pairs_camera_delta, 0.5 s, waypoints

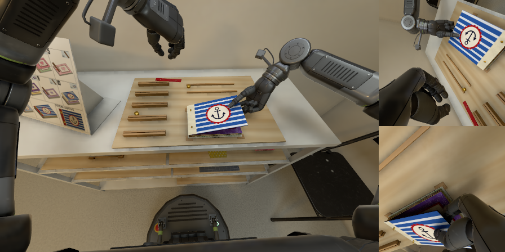R 155 -69 460, -89 46 1, 29 55 78, 1, tips 15 37 124, 24 53 125, 7 53 124, -11 43 56, -22 42 51. L -66 -208 358, -19 2 98, -98 -2 -19, 10, tips 15 -35 124, 21 -59 126, 4 -59 125, -12 -60 122, -28 -62 109. Base. Head -3 47. Camera 1271, 1 -57 -82

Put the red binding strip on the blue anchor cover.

R: position x=+0 y=+0 z=+0 rotation rx=+0.0 ry=+0.2 rz=-0.1 grip=+13 thumb thumb_x=+0 thumb_y=-4 thumb_z=+1 index index_x=+0 index_y=+9 index_z=+0 middle middle_x=+0 middle_y=+9 middle_z=+1 ring ring_x=+1 ring_y=-3 ring_z=+7 little little_x=+1 little_y=-3 little_z=+7 | L: position x=+0 y=+0 z=+0 grip=+1 thumb thumb_x=+0 thumb_y=+0 thumb_z=+0 index index_x=+0 index_y=+1 index_z=-1 middle middle_x=+0 middle_y=+0 middle_z=+0 ring ring_x=+0 ring_y=+0 ring_z=+0 little little_x=+0 little_y=+0 little_z=+0 | base forward=+0 left=+0 turn_left=+0.0
